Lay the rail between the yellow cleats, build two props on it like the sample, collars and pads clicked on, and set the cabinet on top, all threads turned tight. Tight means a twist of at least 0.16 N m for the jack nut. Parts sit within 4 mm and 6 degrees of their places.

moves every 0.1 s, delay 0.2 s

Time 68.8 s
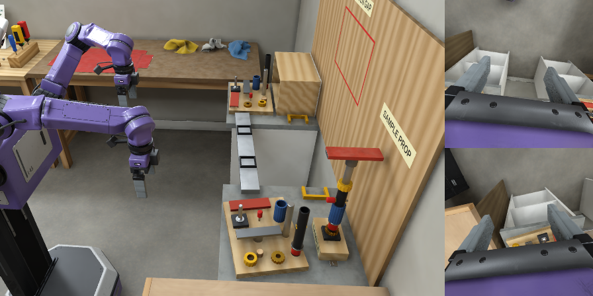C537 R447685452500600500507500600094e365618440 L419670544500600500507500600094e364629605

hold
R500498500 L500498500
R500492500e500492500 L500492500e500492500
R500484500e500484500 L500484500e500484500
R500475500e500476500 L500475500e500476500
R499468500e499473500 L499468500e499471499
R499467500e499472500 L499467500e499470498
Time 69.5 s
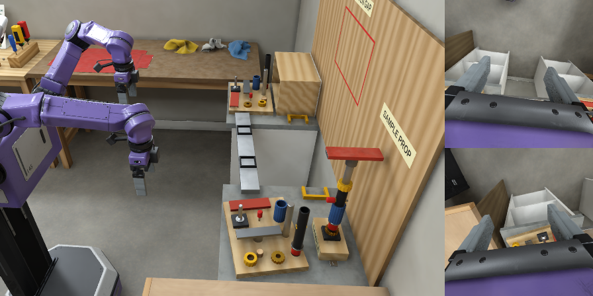C537 R447682452500600500508500600094e365617440 L419667544500600500508500600094e364627605

R500469500e500472500 L499469500e499471499
R500472500e500472500 L500472500e500472500
R500472500e500472500 L500472500e500472500
R500473500e500472500 L500473500e501472500
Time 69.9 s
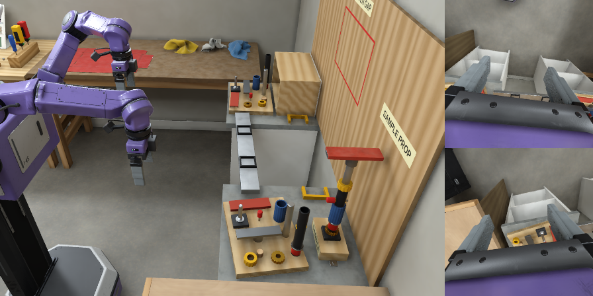C537 R447671452500600500507500600094e364608440 L418656544500600500507500600094e363618605

R500471500e500472500 L500471500e500472500
R500472500e500472500 L500473500e501472500
R500472500e500472500 L500473500e500472500
R500476500e500472500 L500476500e501473501
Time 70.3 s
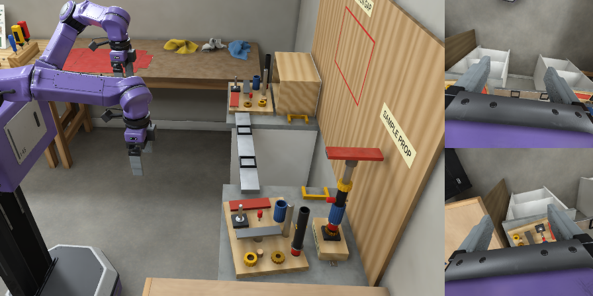C537 R447662452500600500507500600094e365599440 L419647544500600500507500600094e363609605

R500482500e501476500 L500482500e501478502
hold
hold
hold
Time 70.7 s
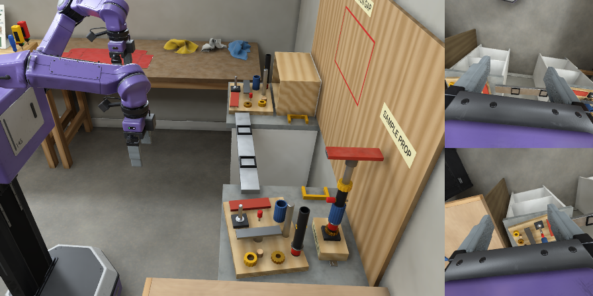C537 R447655452500600500508500600094e365590440 L419640544500600500508500600094e363600605

hold
R499495499
R497491496
R492485487
R486483476
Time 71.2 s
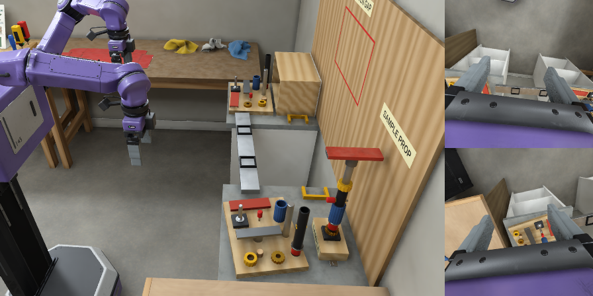C537 R447654452500600500507500600094e365588440 L419640544500600500507500600094e364599606

R479490462500502499500
R474500452500505498487 L499499499
R472512446499508496500
R472521445499511495488
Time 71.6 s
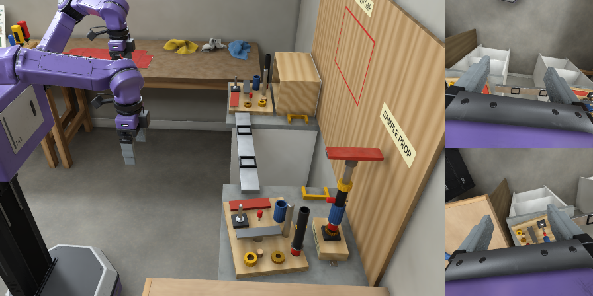C537 R443650444501600500509500600094e358584435 L419640544500600500507500600094e364599606

R473529446498512494500
R474533448498514494490
R475535449498514494500
R475536450498514494488e484495497
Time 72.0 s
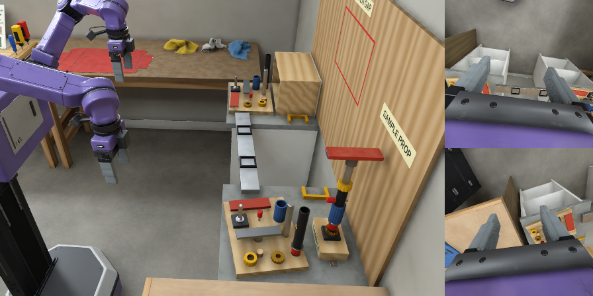C537 R435655428506600499518500598070e350581430 L418639544500600500508500600094e364599605

R474536450498513494500e490495510
R473535450498512494492e495496513
R473534449498509495500e497499503
R473532450499506497500
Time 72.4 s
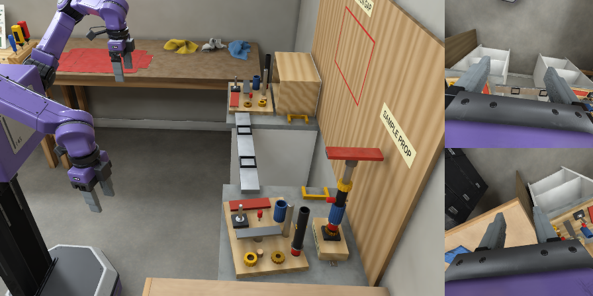C537 R426669410513599495535500594040e344579429 L419639543500600500507500600094e364599606

R475530454
R478526460
R483519470
R489512481
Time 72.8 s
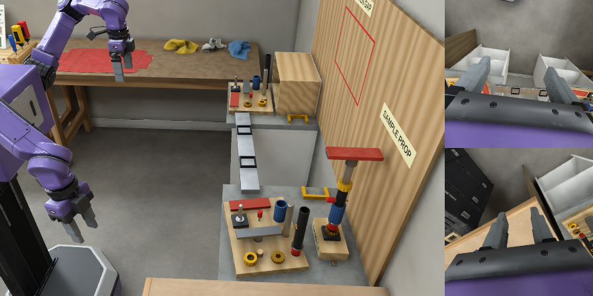C537 R418678396516598493541499591040e343580426 L419640544500600500507500600094e364599606

R494506491
hold
hold
hold
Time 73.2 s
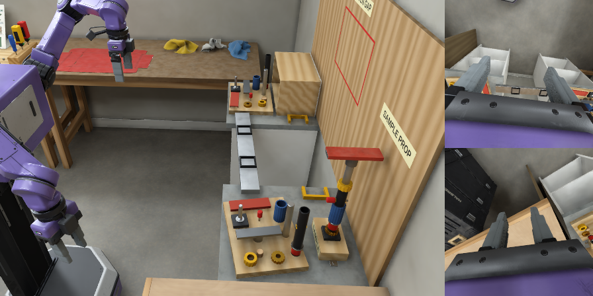C537 R414683388516598493541499591040e343581422 L419639544500600500507500600094e364599605

hold
L501500500
L503501500501500498500
L506503499503501495500
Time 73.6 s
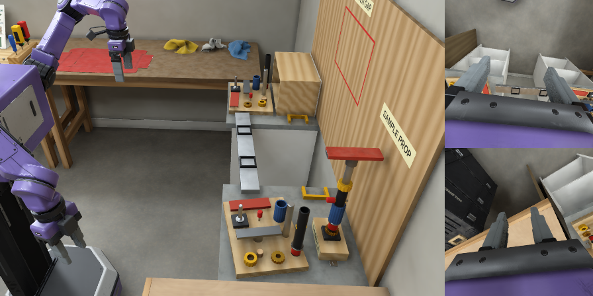C537 R414683388516598493541500591040e343581422 L419639544500600500507500600094e364599605

L511505498506502490500
L517506496509503485500
L522506494511505480500
L527505491512507475500
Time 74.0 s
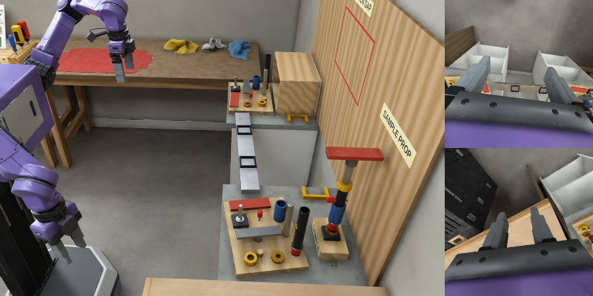C537 R414683388516598493541500591040e343581422 L420640543505600503508497600094e364598605

L531503485513511471500
L534500478513515467500
L535496468513520464500e499487483
L532493456513527462500e498486481
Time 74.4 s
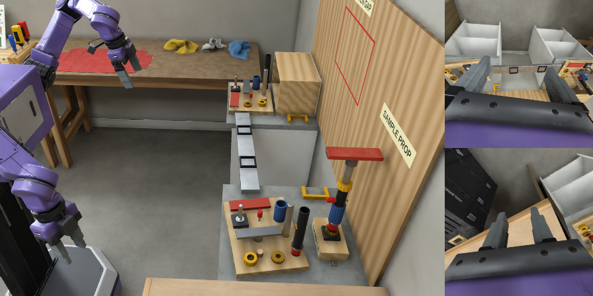C537 R414683388516598493541500591040e343581422 L430642540534593515513479597094e364595601

L525491443513534461500e497485478
L515492430514542463500e497485477
L503497420516549467500e496485476
L489506413520555471500e496486474
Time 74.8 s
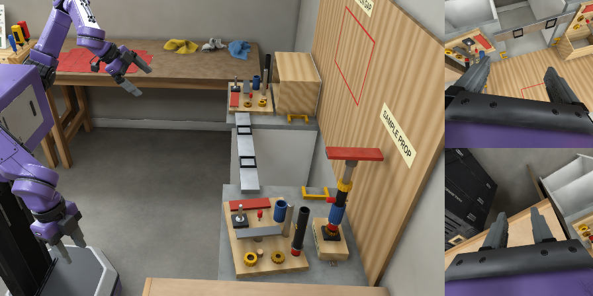C537 R414683388516598493541500591040e343580422 L439641529568572514525460588094e364592596

L475519411524560476500e496487472
L461533413526563480500e497488471
L450549420527563486500e500490470
L440563431525562494500e505493469
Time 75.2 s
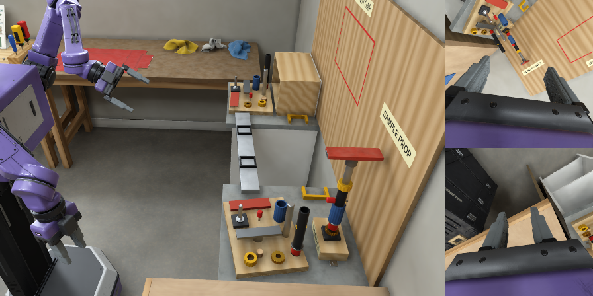C537 R414683388516599493541500591040e343580422 L438641502587545480548432556094e363587587

L435576444520557505500e512497468
L434581459515548517500e520502469
L439579474511535527500e525507471
L447571487509521533500e527511475
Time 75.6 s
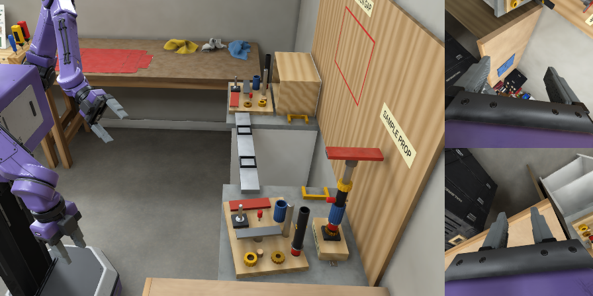C537 R413683388516598493541500591040e343580422 L418662477559550436559420492094e365584574

L456564496510511535500e527514478
L462559504512504534500e527516480
L467555509514499531500e526517481
L471552514517496528500e525517482
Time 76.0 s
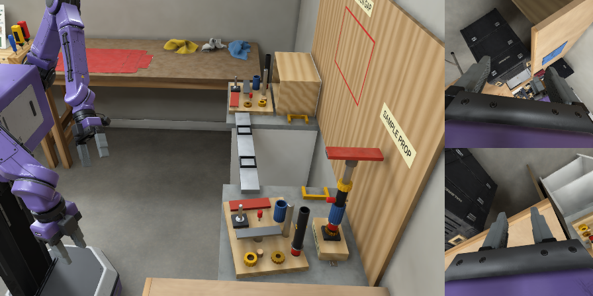C537 R414683388516598493541500591040e343581422 L402684472521571432577446467094e373588566

L476550519519493525500e523518482
L481548523521491521500e522518482
L486545525522489517500e520518483
L490542527522489513500e518518483
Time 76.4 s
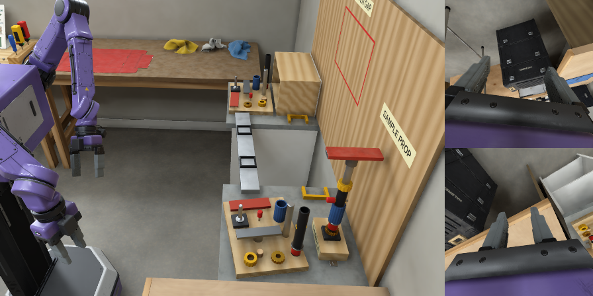C537 R414683388516598493541500591040e343581422 L392701476499585447591479464094e381593560

L494538527522488510500e517518484
L497535526521488506500e515517485
L501531525520488503500e513517486
L503528523518488500500e511516487
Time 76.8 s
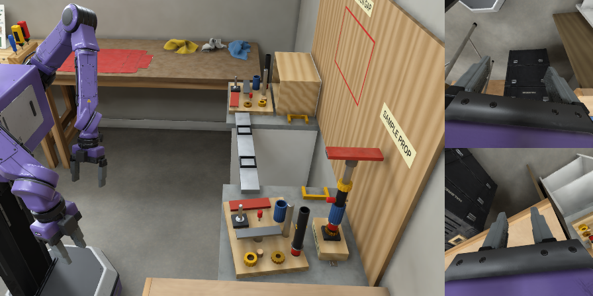C537 R414683388516598493541500591040e343580422 L389715485491595469596500473094e387599555

L506524520516489499500e510514488
L507520517514490497500e509513489
L507517515512491496500e507511490
L507514513510492496500e506510492
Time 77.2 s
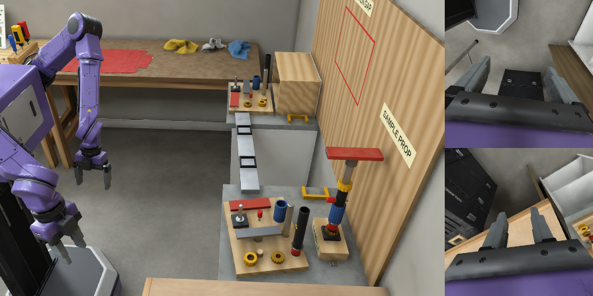C537 R414683388516598493541500591040e343580422 L390724492493599487599505486094e390604551

L506511510507493496500e504508493
L506508507505495496500e504507495
L504506505504496497500e503505496
hold
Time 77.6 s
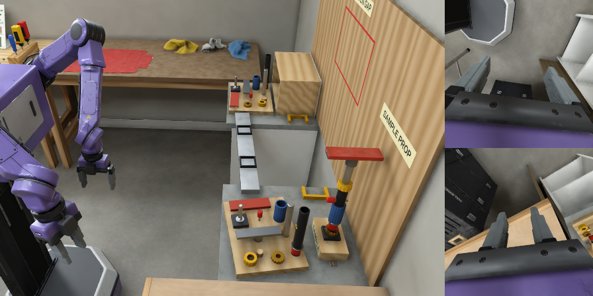C537 R414683388516598493541500591040e343580422 L392728495497600496600503494094e392607549

L501502502
hold
hold
hold
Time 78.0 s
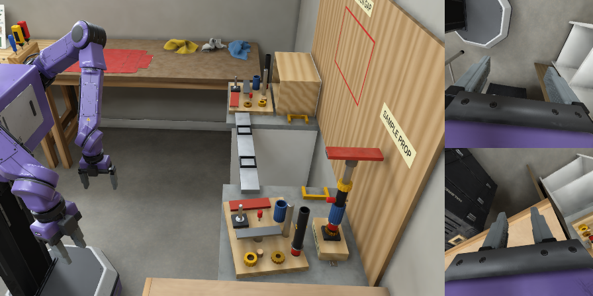C537 R414683388516598493541500591040e343580422 L394730497500600500600500497094e393608548

B500500502
B500500509
B500500521
R501499501 B500500536
R501499502 B500500549
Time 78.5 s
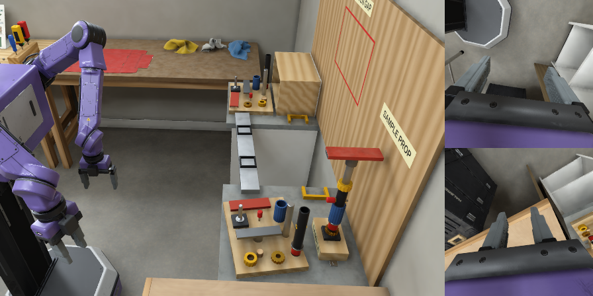C537 R415683390516598493540500592040e345580422 L394730498500600500600500499094e391608550

R501499503 B500500559
B500500567
L500500501 B500500573
R500500501 B500500576
